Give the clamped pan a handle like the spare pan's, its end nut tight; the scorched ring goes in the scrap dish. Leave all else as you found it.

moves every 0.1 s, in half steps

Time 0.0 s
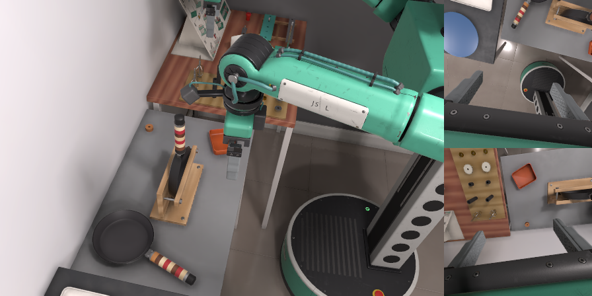C548 R501669524500600500487500401110e575626581 L513652382500600500512500599110e599598343

R504498502 L504498502
B503501506
B511505521
B520509538
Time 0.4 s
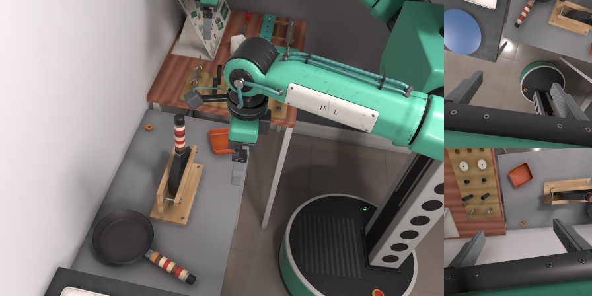C548 R497669517500600500491500400110e570626578 L516651375500600499508501600110e600598340

B526511549
B526511549
B520509539
B510504521
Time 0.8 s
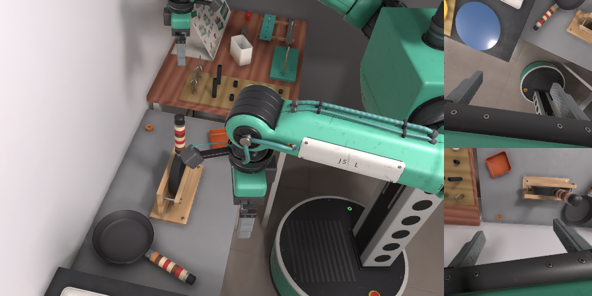C548 R480670489501600501504501400110e545626560 L516653351501600500495500600110e608598329

R514490512
hold
hold
hold
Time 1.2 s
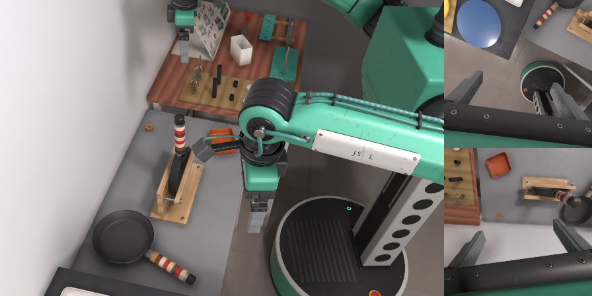C548 R482669491500600500504500400110e544626560 L519651353500600499495501600110e609598328

hold
hold
hold
hold
